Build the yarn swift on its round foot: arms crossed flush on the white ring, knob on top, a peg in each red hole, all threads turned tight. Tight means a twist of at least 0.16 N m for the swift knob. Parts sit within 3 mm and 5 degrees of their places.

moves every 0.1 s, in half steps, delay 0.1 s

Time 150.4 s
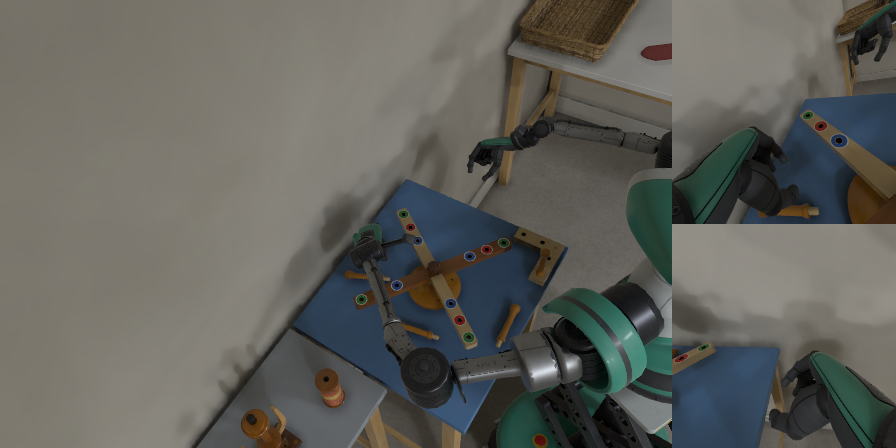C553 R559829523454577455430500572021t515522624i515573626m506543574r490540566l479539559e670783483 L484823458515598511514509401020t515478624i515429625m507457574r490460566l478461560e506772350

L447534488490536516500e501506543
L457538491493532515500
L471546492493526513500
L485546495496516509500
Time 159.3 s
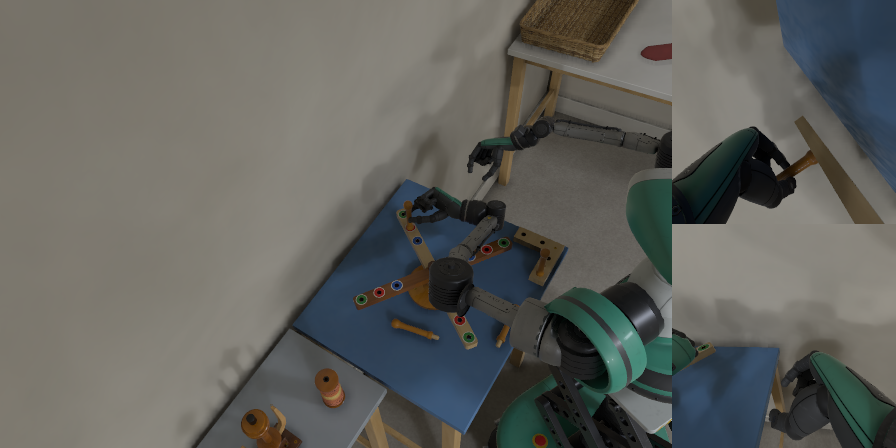C553 R559829523454577455430500572021t515522624i515573626m506543574r490540566l479539559e670783483 L506817481405502470530498405004t515467624i516441626m507455563r490457556l478458551e524780404

Lt500502500i500498500
Lt500502500i499498500
Lt500506500i499493500m500500502r500501501l500501501
L504500501t500508500i499491500r500501502l501502503
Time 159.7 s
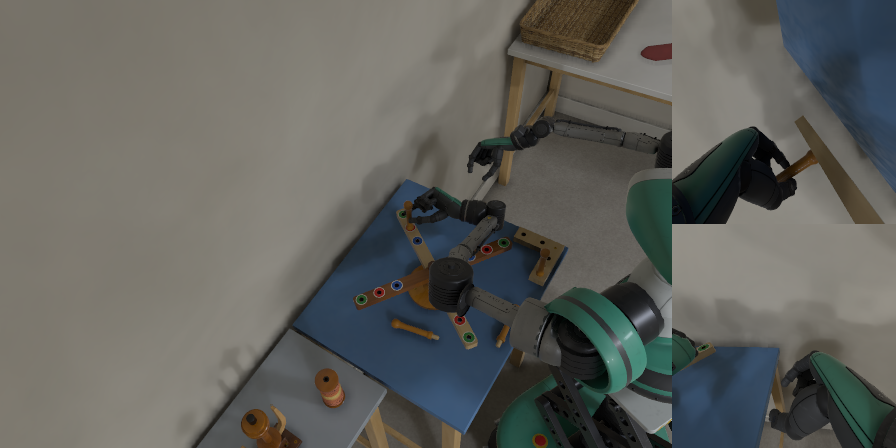C553 R559829523454577455430500572021t515522624i515573626m506543574r490540566l479539559e670783483 L506817481405502470530498405007t515470624i516439626m507455563r490457556l478458551e524780404

L508500502t500506500i500492500m500501507r500502506l500502505
L512500503m500501504r500501504l500500504
L520498504m499501507r500501507l500500503e508496512
L531492507499502496500m499500506
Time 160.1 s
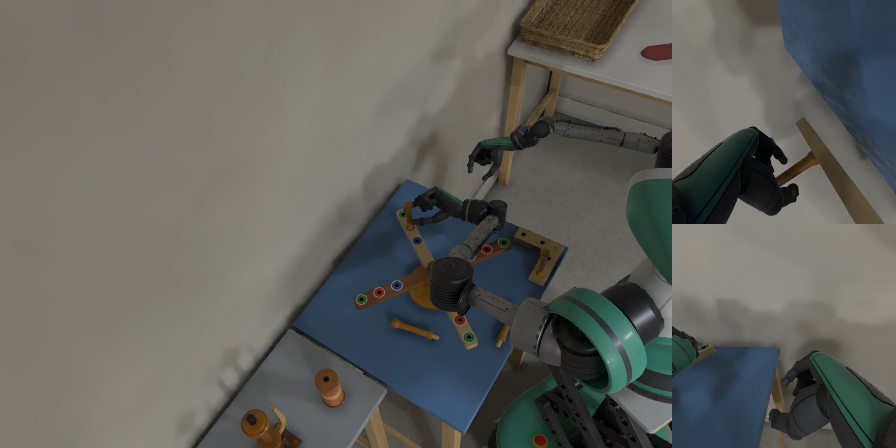C553 R559829523454577455430500572021t515522624i515573626m506543574r490540566l479539559e670783483 L508817481405502470530498405018t515476624i515430626m507456568r490459561l478460555e524780405

L541468507499506487500m500500502r500501503l500500502
L546436506499508477500m500500502r500500502
L532406495499510469500l500500502
L516388485500512465500m500500502e462440461
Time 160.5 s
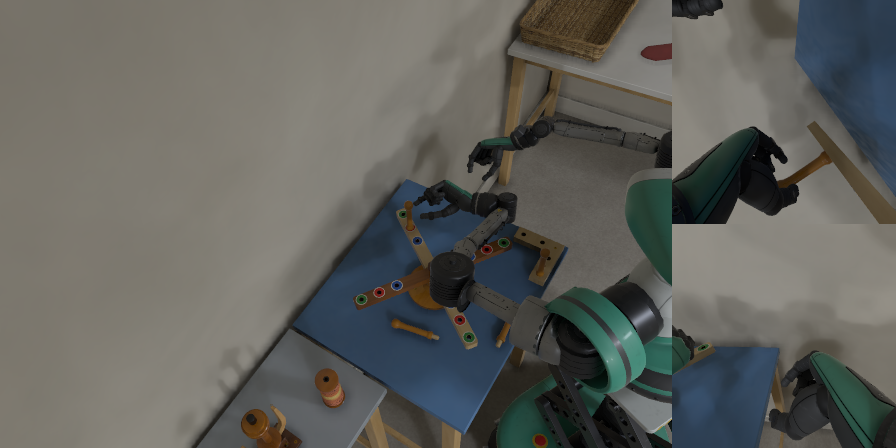C553 R559830523454577455430500572021t515522624i515573626m506543574r490540566l479539559e670783484 L515812483404510473526495404019t515477624i515429626m506457572r490460565l478460558e524777406

L505384479500512465500
L503392476499510469500
L505422477497508475500l501501501
L504450480498506483500
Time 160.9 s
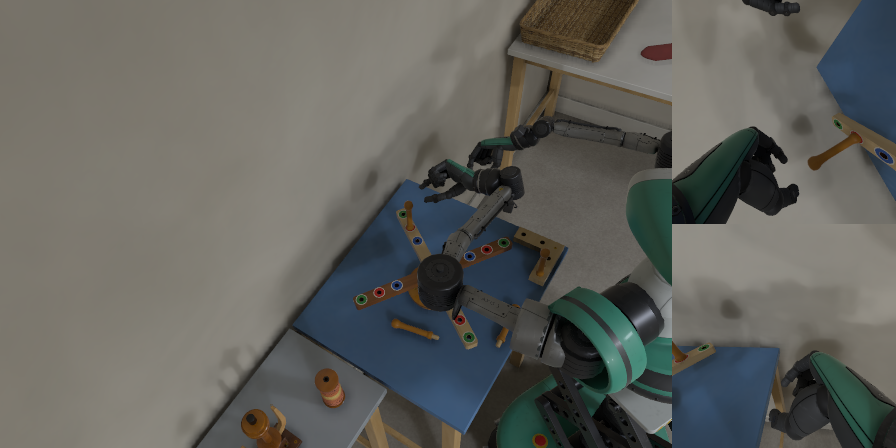C553 R558829523454577455430500572021t515522624i515573626m506543574r490540566l479539559e670783483 L517790480407532481517489402019t515477624i515429626m506457574r490459566l478460559e517766398

L503478488
hold
hold
hold
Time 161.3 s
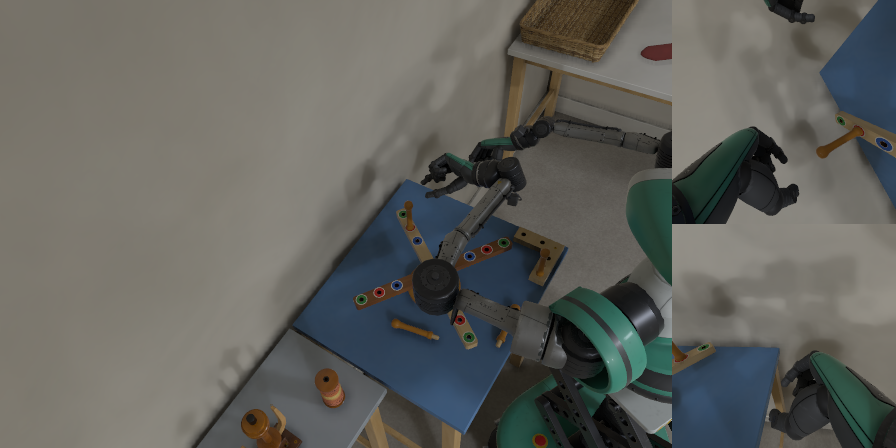C553 R559829523454577455430500572021t515522624i515573626m506543574r490540566l479539559e670783483 L518784477410539483513487402019t515477624i515429626m506457574r490460566l479461560e515764394

B496500503
B484501513
B467502527
B453503538
B445503544
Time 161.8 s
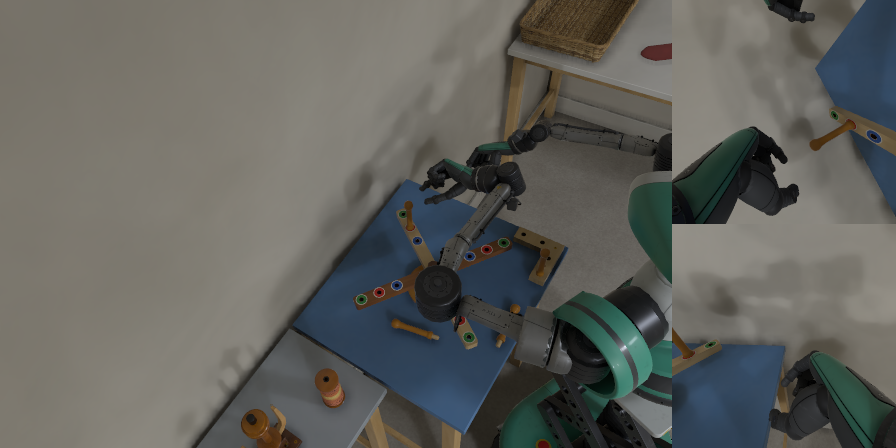C553 R556831517456576453428501569021t515522624i515573626m506543574r490540566l479539559e668783479 L517785470410539479517486402019t515477624i515429626m506457574r490460566l479461560e517764385

B446503544
B454503538
B469502526
B486501512
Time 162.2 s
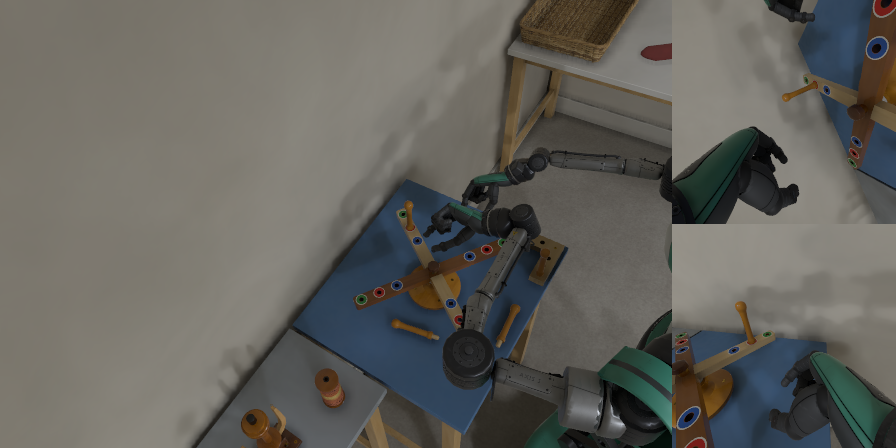C553 R550828485462577449420500560021t515522624i515573626m506543574r490540566l479539559e665783464 L517783433413539469528488405019t515477624i515429626m506457574r490460566l479461560e526764352

hold
hold
hold
L503496497
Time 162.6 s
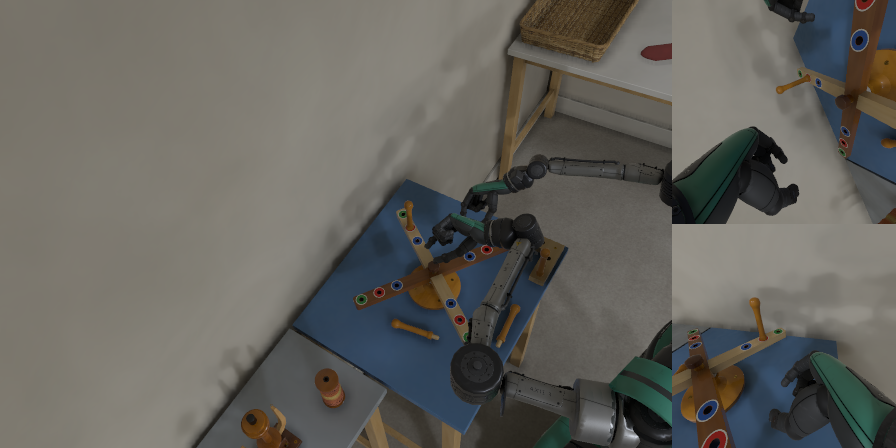C553 R549830481463577448419500558021t515522624i515573626m506543574r490540566l479539559e665783461 L517785429414539467530487405019t515477624i515429626m506457574r490460566l479461560e528764347

hold
hold
hold
hold
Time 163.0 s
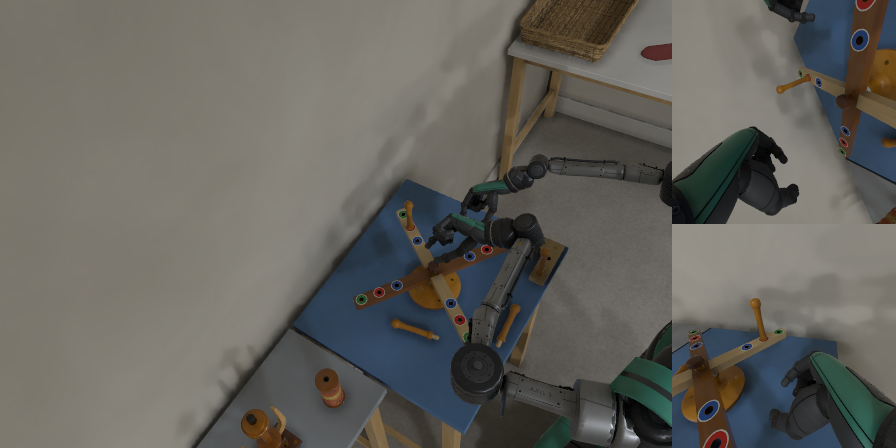C553 R549829481463577448419500558021t515522624i515573626m506543574r490540566l479539559e665783461 L517784429414539467530487405019t515477624i515429626m506457574r490460566l479461560e528764347

hold
hold
L497508493500504492500t500501500i500500499
L492520490501508484500
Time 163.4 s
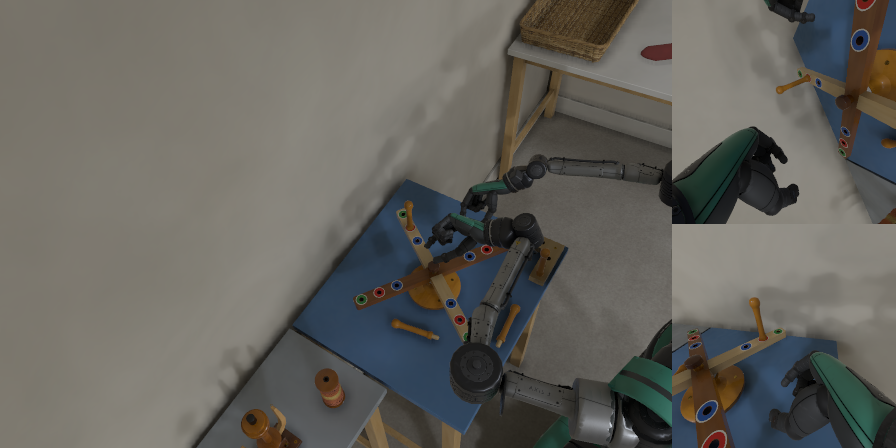C553 R549829481463577448419500558021t515522624i515573626m506543574r490540566l479539559e665783461 L517784429414539467530487405019t515477624i515429626m506457574r490460566l479461560e528764347

L485532484502512474500i500499500
L482540480501516466500
L478544477502518462500
L478546477502518462500
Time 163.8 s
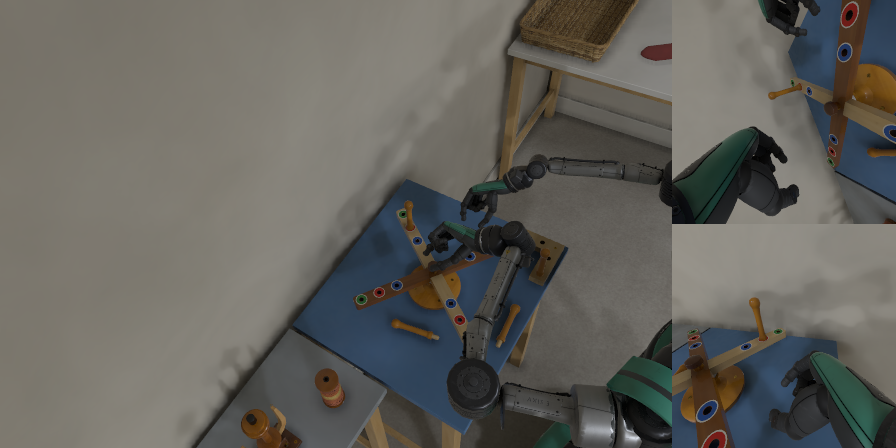C553 R549830481463577448419500558021t515522624i515573626m506543574r490540566l479539559e665783461 L515791427419553474520484403020t515478624i515428625m506457574r490460566l479461560e526767339

L478546479500516463500
L478544479500518463500
L478546479502518462500
L476546478502518462500
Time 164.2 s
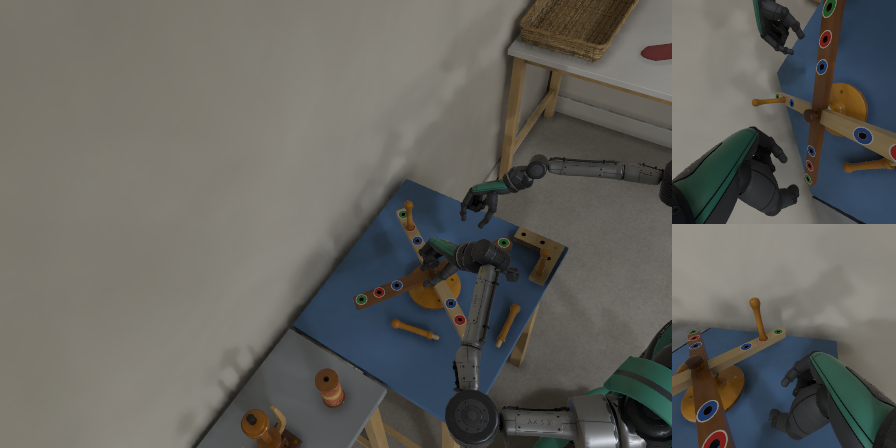C553 R549829481463577448419500558021t515522624i515573626m506543574r490540566l479539559e665783461 L511801423433572484503481402020t515478624i515428625m506457574r490460566l479461560e524770326

L476546478502516462500
L476546478502516464500
L478548481502518462500
L478548481500518461500
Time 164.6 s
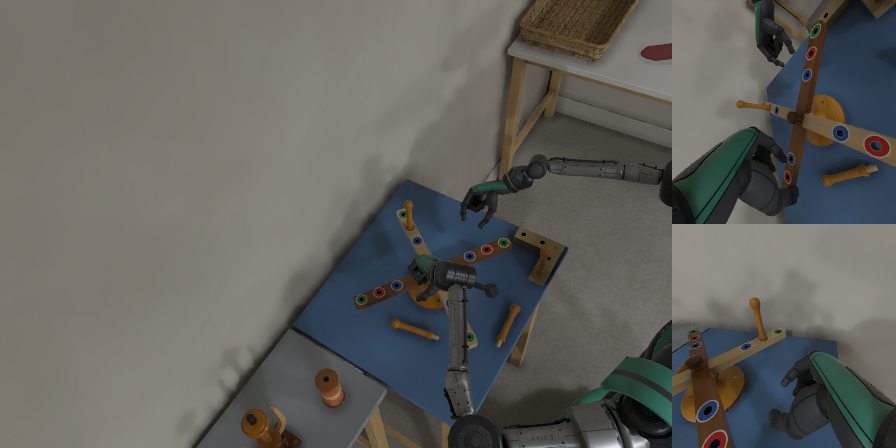C553 R549829481463577448419500558021t515522624i515573626m506543574r490540566l479539559e665783461 L507811419453588492487484402020t515478624i515428625m506457574r490460566l479461560e524773316

L476546480500518461500
L478548481502518464500
L478552481502518464500e502514502
L480556481501516466500
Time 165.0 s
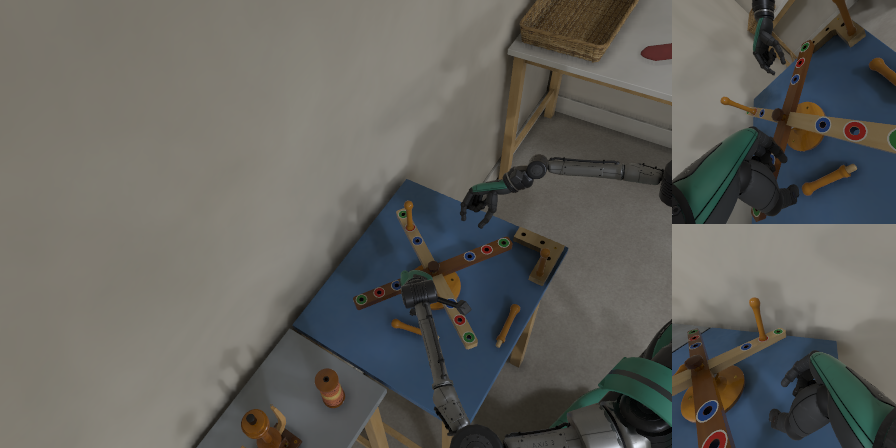C553 R549829481463577448419500558021t515522624i515573626m506543574r490540566l479539559e665783461 L503821415477597497471490405020t515478624i515428625m506457574r490460566l479461560e525776314

L486556489500512471500
L493556492501510478500
L497548497501508486500
L498540498500504492500
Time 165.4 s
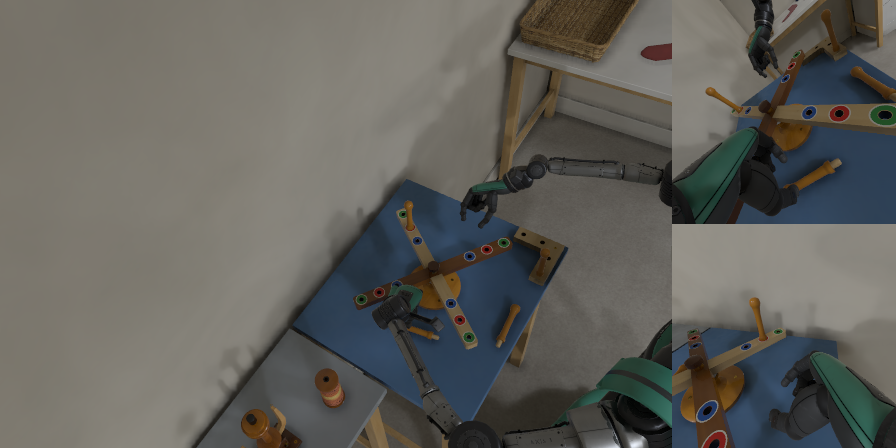C553 R549829481463577448419500558021t515522624i515573626m506543574r490540566l479539559e665783462 L501833412497600499461498408020t515478624i515428625m506457574r490460566l479461560e525780317

L500522500
L500508500
L500500500500500500500
hold
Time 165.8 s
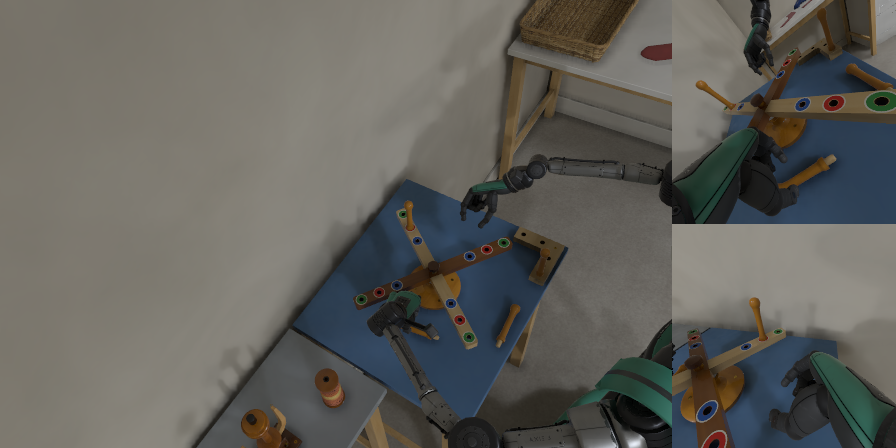C553 R549829481463577448419500558021t515522624i515573626m506543574r490540566l479539559e665783462 L501838412501600499459500409020t515478624i515428625m506457574r490460566l479461560e526782319

hold
L502510498t500498500i500503500
L503522497t500496500i500505500
L503532497t500496500i500505500
L500534498t500496500i500504500
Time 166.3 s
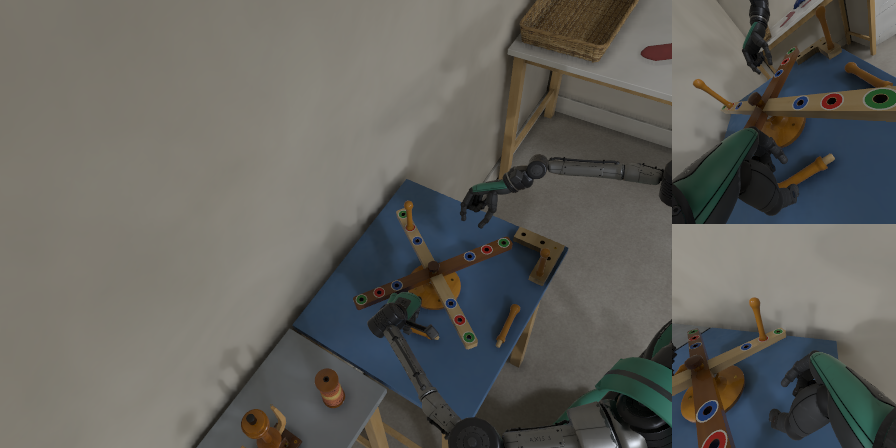C553 R549829481463577448419500558021t515522624i515573626m506543574r490540566l479539559e665783462 L501840412502600499459500409017t515476624i515430626m506457574r490460566l479461560e526783319

L500532498t500498500i500503499
L500526498t500494499i500507498m500500498r500500497l500499498
L500516500t500497500i500505500m499500500r499500500l500499500
L500508500t500497501i500502501m500500501l500500501
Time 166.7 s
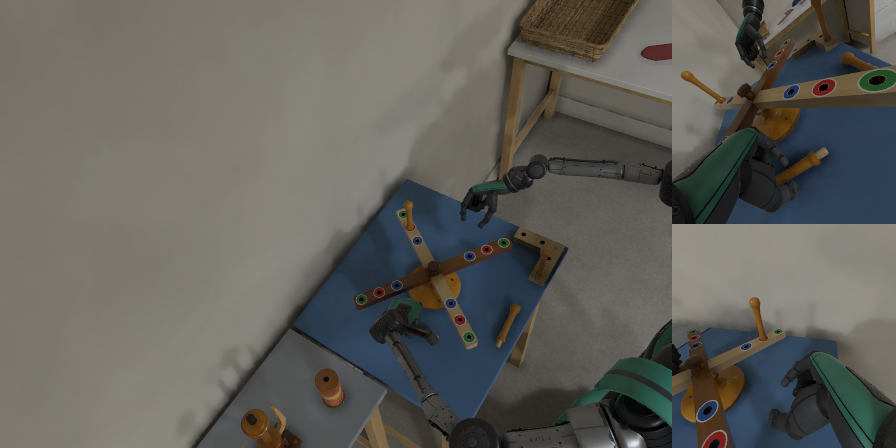C553 R549829481463577448419500558021t515522624i515573626m506543574r490540566l479539559e665783462 L501847411502600499459500409011t515472624i516436625m506457574r490460566l479461559e527786319

Lt500498501i500501501r500500501l500500501
Lt499497500i500504500
Lt499494500i500505500
Lt500494500i501505500
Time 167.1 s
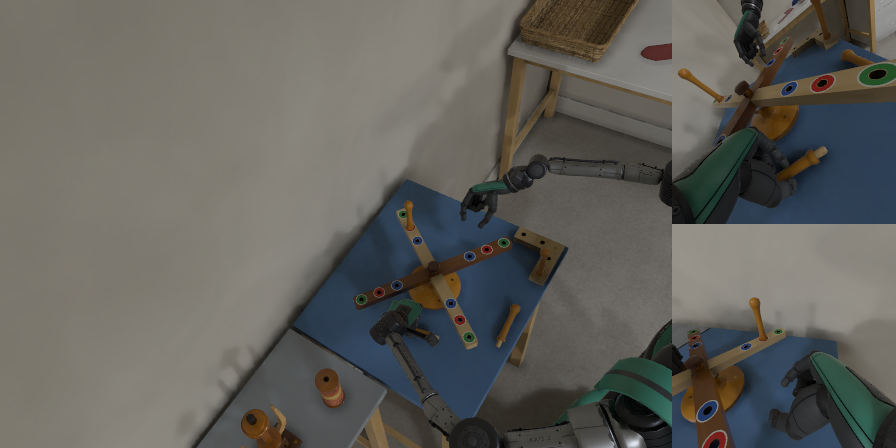C553 R549829481463577448419500558021t515522624i515573626m506543574r490540566l479539559e665783462 L501848411501600499459500409005t515468625i516439626m506457575r490460566l479461560e527786319

Lt501496499i501503499m500500499
Lt501493497i501508497m500500497r500500498l500500498
Lt501490496i501510496r500500497l501500497
Lm500500497
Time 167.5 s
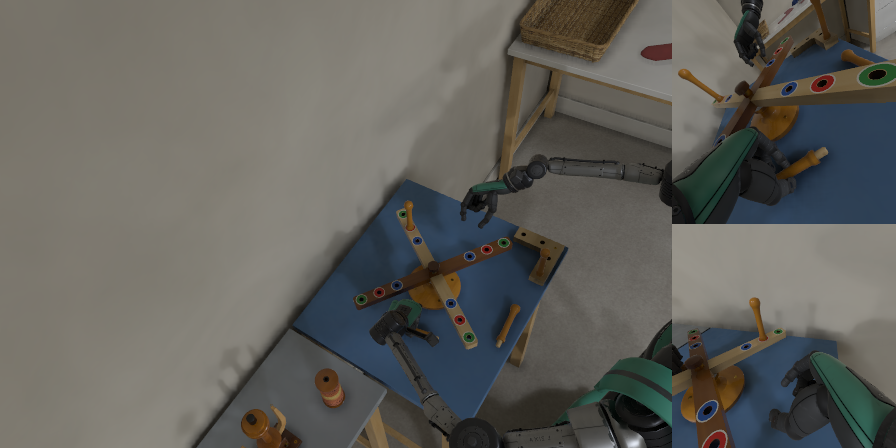C553 R549829481463577448419500558021t515522624i515573626m506543574r490540566l479539559e665783462 L501848411501600499459500409003t515467625i516441626m506457574r490460566l478461559e527786319

Lt501489497i502510497m500500497r500500497l501499497
L502494500503500505500m500500497r500500497
L504486499506500511500m500500497l500500498
L505476497510500521500m500500497r500500497l500500498
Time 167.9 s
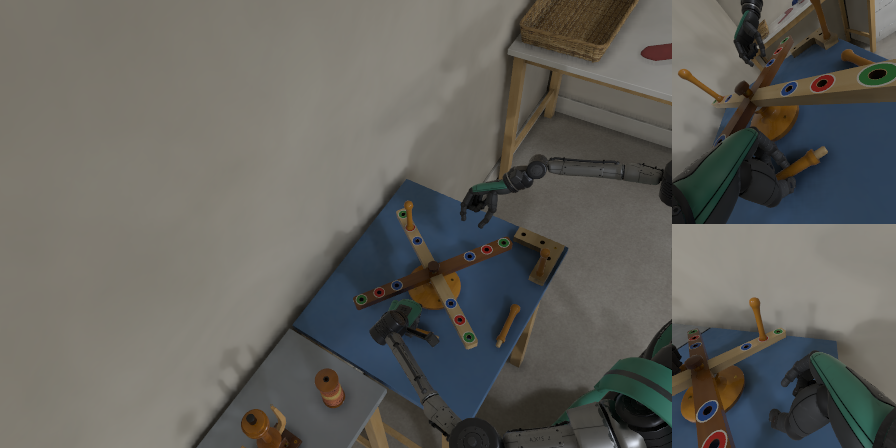C553 R549829481463577448419500558021t515522624i515573626m506543574r490540566l479539559e665783462 L501848412500600499459500409002t515466624i516441625m507456570r490460562l479460555e527786319

L505466497514500530500
L505460497517500536500m500500497r500499497l500499498
L505458497518500537500e503470447
L502460500518500537500m500500497r500499498l500499498
